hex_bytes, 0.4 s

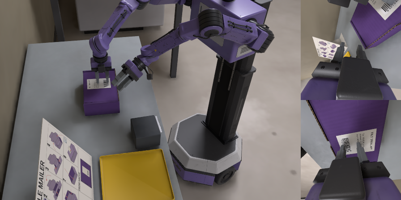R -211 1049 1261, 0 100 0, -99 0 -16, 36. L -128 990 1149, -70 53 -48, 44 85 30, 40. Base. Camera 1147, 2 68 73, 100 -2 0

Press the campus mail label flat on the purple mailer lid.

46176B60A7FE8207FD72680080080080080080093A800800800
